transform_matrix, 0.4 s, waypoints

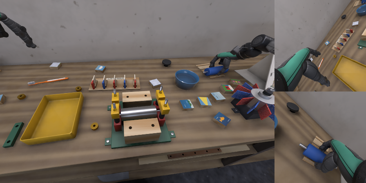R 641 -528 27, 0 0 -100, 99 14 0, 36, tips 15 21 124, 23 72 125, 6 72 125, -10 41 58, -21 40 53. L 499 297 243, -1 1 -100, -90 43 1, 96, tips 15 9 124, 24 -103 125, 6 -103 126, -10 -40 66, -21 -39 60. Base. Head -7 36. Camera 162 -11 394, 69 -10 -71, -12 -99 2
right matrix: -0.145 0.989 0.001 0.641 0.989 0.145 0.003 -0.528 0.002 0.002 -1.000 0.027; gripper: 0.036; thumb: 0.015 0.021 0.124; index: 0.023 0.072 0.125; middle: 0.006 0.072 0.125; ring: -0.010 0.041 0.058; little: -0.021 0.040 0.053
left matrix: -0.425 -0.905 -0.009 0.499 -0.905 0.425 0.007 0.297 -0.003 0.011 -1.000 0.243; gripper: 0.096; thumb: 0.015 0.009 0.124; index: 0.024 -0.103 0.125; middle: 0.006 -0.103 0.126; ring: -0.010 -0.040 0.066; little: -0.021 -0.039 0.060
base: 0.000 0.000 0.000
head: -0.121 0.621

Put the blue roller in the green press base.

right matrix: -0.145 0.989 0.002 0.641 0.989 0.145 0.003 -0.526 0.002 0.002 -1.000 0.048; gripper: 0.021; thumb: 0.018 0.056 0.112; index: 0.021 0.053 0.120; middle: 0.006 0.054 0.119; ring: -0.011 0.043 0.056; little: -0.021 0.041 0.051
left matrix: -0.425 -0.905 -0.009 0.498 -0.905 0.425 0.007 0.298 -0.003 0.011 -1.000 0.243; index: 0.023 -0.102 0.125; little: -0.021 -0.039 0.059
head: -0.123 0.621
